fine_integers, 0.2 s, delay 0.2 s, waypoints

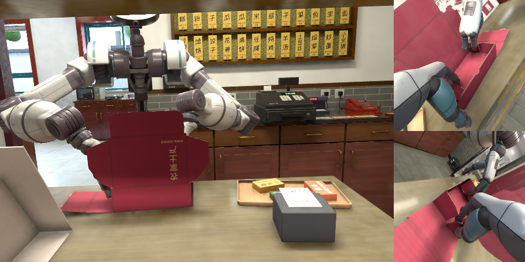R 763 -103 47, 37 5 -93, -13 99 1, 0, tips 18 46 152, 34 64 155, 6 64 152. L 688 112 62, -3 8 -100, -84 53 7, 103, tips 21 2 153, 30 -118 155, 6 -124 154. Base. Camera 1620 1 386, -96 18 -19, 19 98 -4
76299,-10278,4720,-1774,27545,421,0,1850,4649,15227,3417,6439,15465,577,6361,15212,68821,11249,6208,-15024,27375,1351,10298,2121,239,15335,3030,-11772,15475,568,-12427,15439,0,0,0

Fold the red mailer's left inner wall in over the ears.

76099,-10244,3749,-1909,27682,391,48,2422,7180,14271,2921,4682,14660,633,6033,15068,69066,11173,7303,-15530,28229,4017,10068,2130,211,15339,3024,-11775,15470,589,-11806,15476,-9,-24,-2
